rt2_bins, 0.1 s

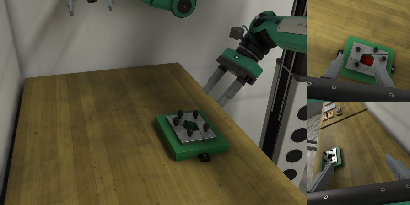R 608 -16 303, -9 87 -48, 99 4 -12, 110. L 273 287 149, 63 22 -75, 34 -94 1, 60. Camera 482 982 522, -7 -87 -49, -100 7 1

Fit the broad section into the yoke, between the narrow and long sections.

0 128 128 128 128 128 128 0 127 128 130 128 128 128 115
